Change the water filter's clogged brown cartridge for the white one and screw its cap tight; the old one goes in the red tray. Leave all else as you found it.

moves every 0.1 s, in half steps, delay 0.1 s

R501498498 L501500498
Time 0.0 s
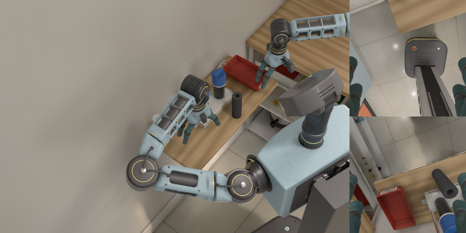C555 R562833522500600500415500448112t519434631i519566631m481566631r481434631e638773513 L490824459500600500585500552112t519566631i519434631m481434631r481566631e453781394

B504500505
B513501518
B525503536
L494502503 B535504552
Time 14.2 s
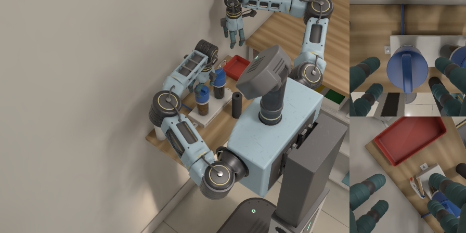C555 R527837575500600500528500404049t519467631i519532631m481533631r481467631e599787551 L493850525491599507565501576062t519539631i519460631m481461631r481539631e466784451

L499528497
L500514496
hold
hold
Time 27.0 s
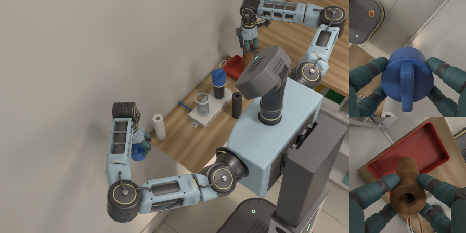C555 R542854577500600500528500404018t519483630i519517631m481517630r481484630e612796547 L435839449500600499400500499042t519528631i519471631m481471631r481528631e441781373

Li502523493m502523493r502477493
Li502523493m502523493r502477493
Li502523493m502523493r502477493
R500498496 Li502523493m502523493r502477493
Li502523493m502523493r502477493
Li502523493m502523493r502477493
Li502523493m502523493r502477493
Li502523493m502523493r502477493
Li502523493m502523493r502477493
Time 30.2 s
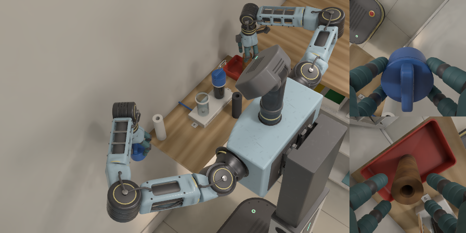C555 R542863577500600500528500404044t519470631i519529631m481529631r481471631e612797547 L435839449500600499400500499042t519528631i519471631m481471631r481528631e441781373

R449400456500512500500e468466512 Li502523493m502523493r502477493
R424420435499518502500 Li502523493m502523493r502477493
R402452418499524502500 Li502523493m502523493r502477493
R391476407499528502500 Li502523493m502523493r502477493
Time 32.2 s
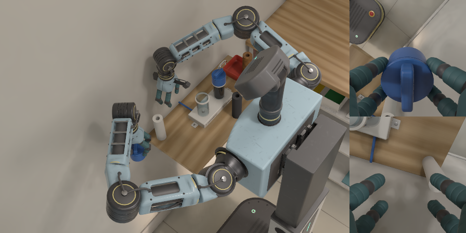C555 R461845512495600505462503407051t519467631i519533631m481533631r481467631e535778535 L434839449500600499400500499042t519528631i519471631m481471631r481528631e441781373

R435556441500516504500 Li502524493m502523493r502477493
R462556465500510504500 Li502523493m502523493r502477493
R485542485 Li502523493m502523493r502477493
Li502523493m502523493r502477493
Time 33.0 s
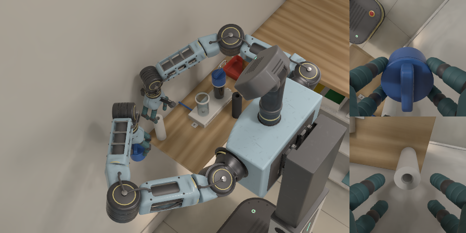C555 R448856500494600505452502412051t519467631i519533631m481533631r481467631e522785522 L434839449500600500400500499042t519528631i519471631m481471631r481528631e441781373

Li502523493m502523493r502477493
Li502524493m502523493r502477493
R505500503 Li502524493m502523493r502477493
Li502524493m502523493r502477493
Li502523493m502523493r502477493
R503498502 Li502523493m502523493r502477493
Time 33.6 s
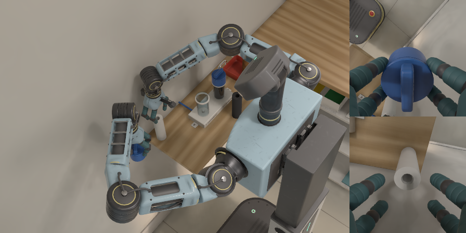C555 R448856500494600505452502412051t519467631i519533631m481533631r481467631e522785523 L434839449500600500400500499042t519528631i519471631m481471631r481528631e441781373

Li502524493m502523493r502477493
Li502524493m502523493r502477493
Li502524493m502523493r502477493
Li502523493m502523493r502477493
R504508500t500505500i500495500m500495500r500505500 Li502524493m502523493r502477493
R503524499501500503500 Li502524493m502523493r502477493
R503542499i500495500m500495500r500505500 Li502524493m502523493r502477493
R503554499t500505500i500495500m500495500r500505500 Li502524493m502523493r502477493
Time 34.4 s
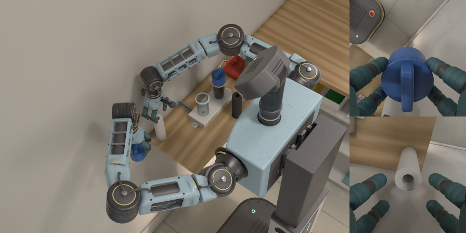C555 R448857501494600505452502412045t519470631i519531631m481530631r481470631e522786523 L434839449500600500400500499042t519528631i519471631m481471631r481528631e441781373

R503554499i500495500m500495500r500505500 Li502524493m502523493r502477493
R503548499t500504500i500494500m500495500r500505500 Li502524493m502523493r502477493
R503532499t500504500i500494500m500495500r500505500 Li502524493m502523493r502477493
R504518500t500504500i500494500m500495500r500505500 Li502524493m502523493r502477493
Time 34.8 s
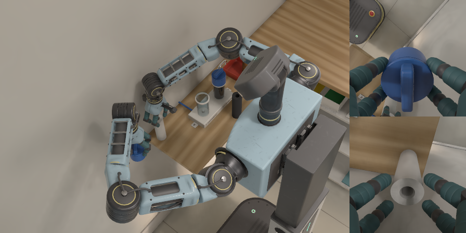C555 R447865501493600506452502412035t519474631i519525631m481525631r481475631e521790522 L434839449500600500400500499042t519528631i519471631m481471631r481528631e441781373

Rt500504500i500494500m500495500r500505500 Li502524493m502523493r502477493
Rt500504500i500494500m500495500r500505500 Li502524493m502523493r502477493
Rt500504500i500494500m500495500r500505500 Lt500486497i502524493m502523493r502477493
Rt500504500i500499499m500495500r500500499 Li502524493m502523493r502477493
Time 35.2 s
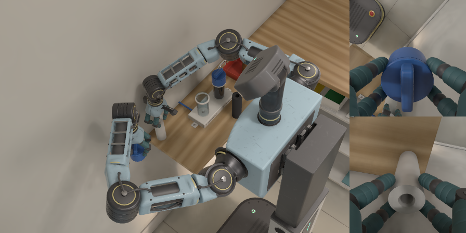C555 R448868501493600506452502412025t519479631i519520631m481520631r481480631e521791522 L434839449500600500400500499042t519528631i519471631m481471631r481528631e441781373

Rt499500500i500497499m500499500r500502500 Li502524493m502523493r502477493
Rt500504498i500490496m500492497r500509497 Lt499486497i502524493m502523493r502477493
Rt500509497i500482494m500485494r500517494 Li502524493m502523493r502477493
Rt500513495i500479491m500480491r500521491 Li502524493m502523493r502477493
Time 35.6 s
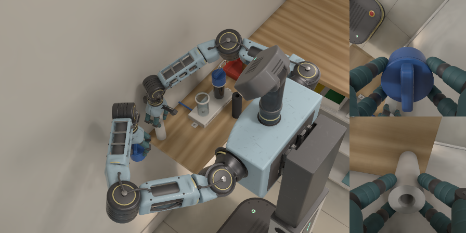C555 R448868501493600506452502412022t519480631i519518631m481518631r481480631e521791522 L434839449500600500400500499041t519528631i519471631m481471631r481528631e441781373

R503498499i500480492m500482492r500520492 Li502524493m502523493r502477493
Li502524493m502523493r502477493
Li502524493m502523493r502477493
Li502524493m502523493r502477493
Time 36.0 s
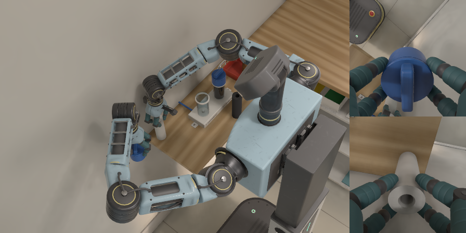C555 R448868501493600506452502412018t519482630i519516631m481516630r481482630e521791522 L434839449500600500400500499041t519528631i519471631m481471631r481528631e441781373

R503496499 Li502524493m502523493r502477493
R504478500 Li502524493m502523493r502477493
R504454500 Li502524493m502523493r502477493
R505420503 Li502524493m502523493r502477493
R511394504500496500500 Li502524493m502523493r502477493
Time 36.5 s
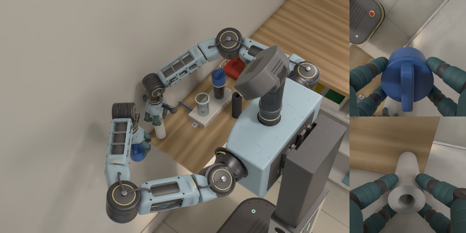C555 R448864501493600506452502412018t519482630i519516631m481516630r481482630e521790523 L434839449500600500400500499041t519528631i519471631m481471631r481528631e441781373

R532384516500486500500 Li502524493m502523493r502477493
R557386529500474500500 Li502524493m502523493r502477493
R584404542501460498500 Li502524493m502523493r502477493
R605422554501450498500 Li502524493m502523494r502477493
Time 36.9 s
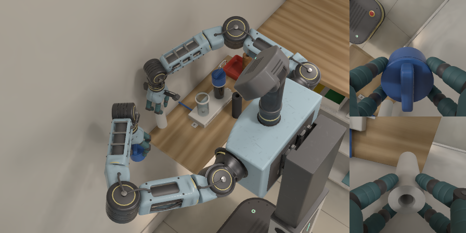C555 R452847503492600505460502409018t519482630i519516631m481516630r481482630e526781527 L434839449500600500400500499041t519528631i519471631m481471631r481528631e441781373

R615436560499444497500 Li502524493m502523494r502477493
R621442563499442497500 Li502524493m502523493r502477493
R622444561499440497500 Li502524493m502523493r502477493
R622446561499440497500 Li502524493m502523493r502477493
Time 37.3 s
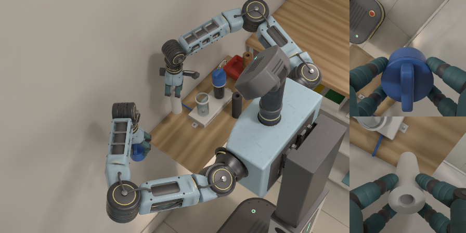C555 R470836512491600503488502401018t519482630i519516631m481516630r481482630e543775540 L434839449500600500400500499041t519528631i519471631m481471631r481528631e441781373

R620450560499442497500e622496548 Li502524493m502523493r502477493
R610458557501446498500 Li502524493m502523493r502477493
R586484543501458498500 Li502524493m502523493r502477493
R558508528501472498500 Li502524493m502523493r502477493
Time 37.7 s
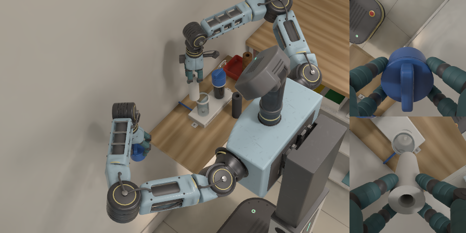C555 R486829521490600500516502401018t519482630i519516631m481516630r481482630e562774548 L435839449500600500400500499041t519528631i519471631m481471631r481528631e441781373

R532518513 Li502524493m502523493r502477493
R515514506 Li502524493m502523493r502477493
Li502524493m502523493r502477493
Li502524493m502523493r502477493
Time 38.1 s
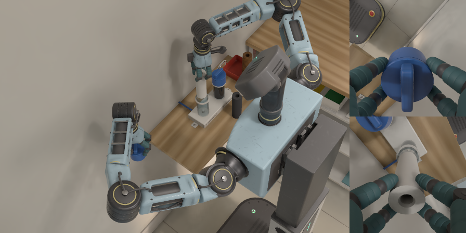C555 R493830524491600500528502404018t519482630i519516631m481516630r481482630e570776551 L434839449500600500400500498041t519528631i519471631m481471631r481528631e441781373

Li502524493m502523493r502477493
Li502524493m502523493r502477493
Li502524493m502523493r502477493
Li502524493m502523493r502477493
R501500498 Li502524493m502523493r502477493
Li502524493m502523493r502477493
Li502524493m502523493r502477493
R501498498 Li502524493m502523493r502477493
Li502524493m502523493r502477493
Li502524493m502523493r502477493
Li502524493m503523493r502477493
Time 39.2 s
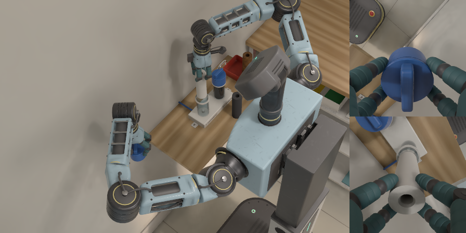C555 R493831524491600500528502404018t519482630i519516631m481516630r481482630e569776551 L435839449500600500400500499041t519528631i519471631m481471631r481528631e441781373

Li503524493m503523493r503477493
R504502497 Li503524493m503523493r503477493
R505504498 Li503524493m503523493r503477493
R504508500 Li503524493m503523493r503477493
R504510500 Li503524493m503523493r503477493
R503512499 Li503524493m503523493r503477493
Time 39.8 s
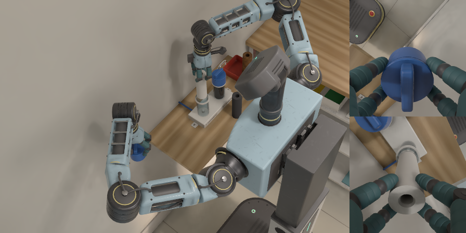C555 R493831524491600500528502404018t519482630i519516631m481516630r481482630e570776551 L435839449500600500400500499041t519528631i519471631m481471631r481528631e441781373

R503512499 Li503524493m503523493r503477493
R503512499 Li503524493m503523493r503477493
R503512499 Li503524493m503523493r503477493
R503510499 Li503524493m503523493r503477493
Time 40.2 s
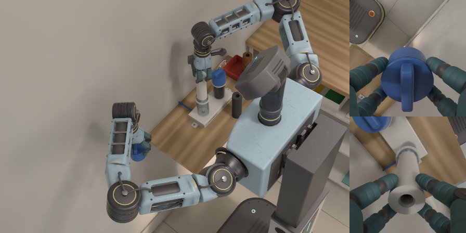C555 R493833524491600500528502404018t519482630i519516631m481516630r481482630e570777551 L434839449500600500400500499041t519528631i519471631m481471631r481528631e441781373

Li503524493m503523493r503477493
Li503524493m503523493r503477493
Li503524493m503523493r503477493
R503500499 Li503524493m503523493r503477493
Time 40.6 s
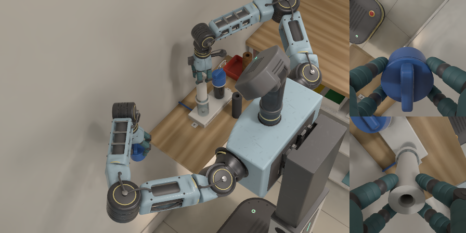C555 R493835524491600500528502404018t519482630i519516631m481516630r481482630e569777551 L435839449500600500400500499041t519528631i519471631m481471631r481528631e441781373

Li503524493m503523493r503477493
Li503524493m503523493r503477493
R503510499 Li503524493m503523493r503477493
R503530499 Li503524493m503523493r503477493
R503554499 Li503524493m503523493r503477493
R503578499 Li503524493m503523493r503477493
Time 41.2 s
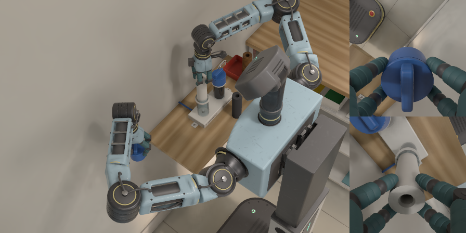C555 R493838524491600500528502404018t519482630i519516631m481516630r481482630e569778551 L435839449500600500400500499041t519528631i519471631m481471631r481528631e441781373

R503590499 Li503524493m503523493r503477493
R503592499e484532505 Li503524493m503523493r503477493
R504582497e486526504 Li503524493m503523493r503477493
R504564497 Li503524493m503523493r503477493
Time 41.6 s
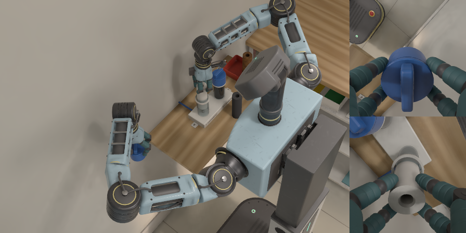C555 R493850524492600500528502404018t519482630i519516631m481516630r481482630e568783552 L434839449500600500400500499041t519528631i519471631m481471631r481528631e441781373

R504546497 Li503524493m503523493r503477493
R503534499 Li503524493m503523493r503477493
R503524499 Li503524493m503523493r503477493
Li503524493m503523493r503477493
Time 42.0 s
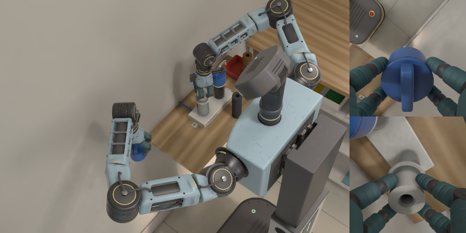C555 R493859524491600500528502404018t519482630i519516631m481516630r481482630e566786553 L435839449500600500400500499041t519528631i519471631m481471631r481528631e441781373

R503506499 Li503524493m503523493r503477493
Li503524493m503523493r503477493
Li503524493m503523493r503477493
Li503524493m503523493r503477493
Li503524493m503523493r503477493
Rt500505499i500490497m500491497r500510497 L509498508i503524493m503523493r503477493
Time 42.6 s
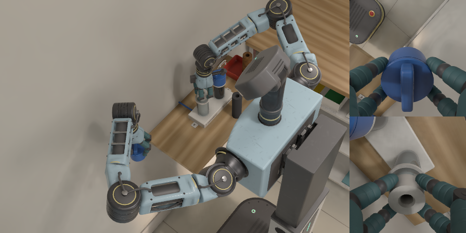C555 R493861524491600500528502404018t519482630i519516631m481516630r481482630e566786553 L435839449500600500400500499041t519528631i519471631m481471631r481528631e441781373

R501498498t499500500i500499500m500501500r500499500 L521498523i503524493m503523493r503477493
R501496498t500498500i500502500m500502500r500498500 L538498547i503524493m503523493r503477493e492480548
R503492499t500496500i500504500m500504500r500496500 L556498572i503524493m503523493r503477493e490470575
R502480501t500489500i500513500m500512500r500490500 L571498590i503524493m503523493r503477493e491466594
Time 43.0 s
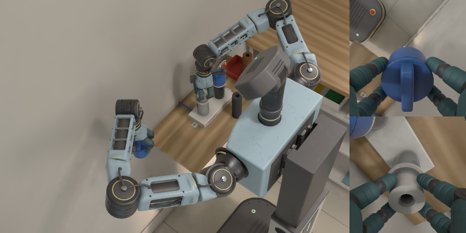C555 R493860524491600500528502404022t519480630i519518631m481518631r481480631e566786553 L438839453500600499400500498041t519528631i519471631m481471631r481528631e441780376

R502462501t500476500i500526499m500526500r500477500 L580498602i503524493m503523493r503477493e496466610
R506438506t500481500i500521499m500522500r500480500 L586498608i503524493m503523493r503477493
R515416515t500489500i500513499m500514500r500487500 L589498612503498499500i503524493m503523493r503477493
R528410536499500497500i500504500 L591498613i503524493m503523493r503477493
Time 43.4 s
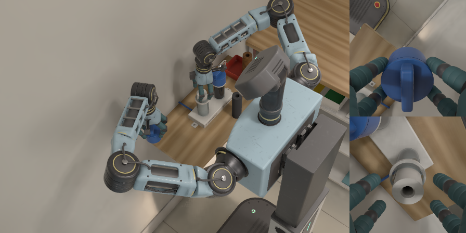C555 R493854525491600500528502404063t519460631i519539631m481539631r481462631e567785553 L450839470499600499400499498041t519528631i519471631m481471631r481528631e440774392

R545426567500500496500 L591498613i503524493m503523493r503477493
R561448591499498493500 L591498613i503524493m503523493r503477493
R571468606e581504502 L589498612i503524493m503523493r503477493
R575478611499500493500 L589498612i503524493m503523493r503477493
